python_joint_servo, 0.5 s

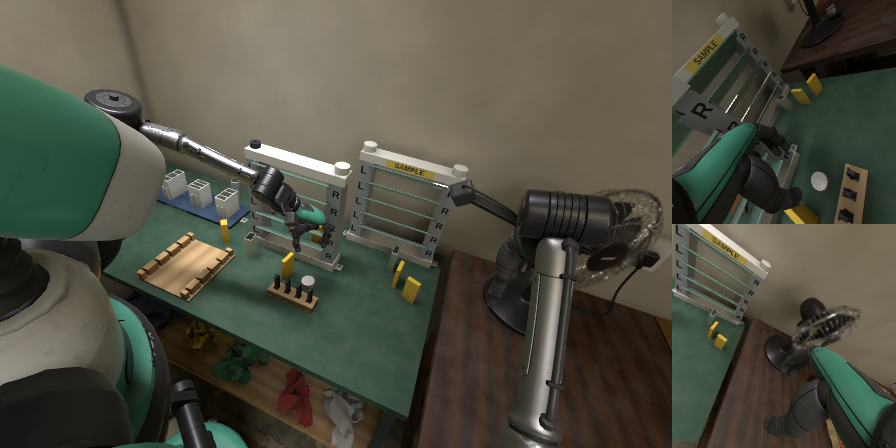R joints 75 31 -34 91 49 -97 18, 599 -174 361, 1 -2 -100, 96 27 1, 66, tips 15 6 125, 23 87 126, 6 87 126, -10 40 66, -21 39 60. L joints 113 68 -122 117 57 -46 54, 509 241 152, 0 0 -100, -99 16 0, 54, tips 15 -12 124, 24 -81 125, 6 -82 125, -9 -40 66, -21 -39 59. Torso joints 254. Base. Camera 159 -281 721, 50 61 -62, 82 -57 10
right.servo_j([1.303, 0.548, -0.602, 1.594, 0.863, -1.696, 0.317])
right.gripper.move(0.066)
right.move_thumb(0.015, 0.006, 0.125)
right.move_index(0.023, 0.087, 0.126)
right.move_middle(0.006, 0.087, 0.126)
right.move_ring(-0.010, 0.040, 0.066)
right.move_little(-0.021, 0.039, 0.060)
left.servo_j([1.973, 1.192, -2.121, 2.042, 0.998, -0.811, 0.951])
left.gripper.move(0.054)
left.move_thumb(0.015, -0.012, 0.124)
left.move_index(0.024, -0.081, 0.125)
left.move_middle(0.006, -0.082, 0.125)
left.move_ring(-0.009, -0.040, 0.066)
left.move_little(-0.021, -0.039, 0.059)
torso.move(0.254)
base.move(0.000, 0.000, 0.000)

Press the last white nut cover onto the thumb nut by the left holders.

right.servo_j([1.302, 0.549, -0.601, 1.595, 0.864, -1.696, 0.318])
right.gripper.move(0.065)
right.move_thumb(0.015, 0.007, 0.125)
right.move_index(0.024, 0.087, 0.126)
right.move_ring(-0.010, 0.040, 0.065)
left.servo_j([1.839, 1.152, -2.154, 1.927, 0.967, -0.597, 0.816])
left.move_thumb(0.015, -0.012, 0.125)
left.move_ring(-0.009, -0.040, 0.065)
left.move_little(-0.021, -0.039, 0.060)
